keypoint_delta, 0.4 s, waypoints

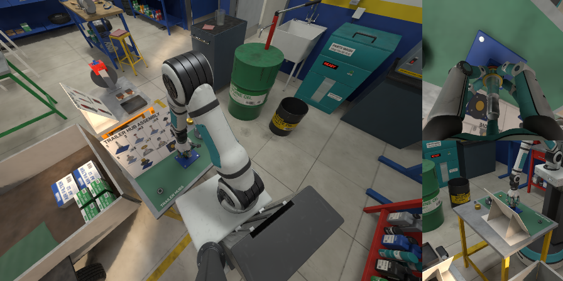R -165 822 443, 0 100 0, -92 0 -39, 35, tips 0 -25 146, 24 -7 146, 15 21 146, -15 21 146, -24 -8 146. Base. Camera 894, 0 84 55, 100 0 0

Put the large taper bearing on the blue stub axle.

R500500500504500503496500498t500498500i501500500m500501500r500501500l499499500 B500500500
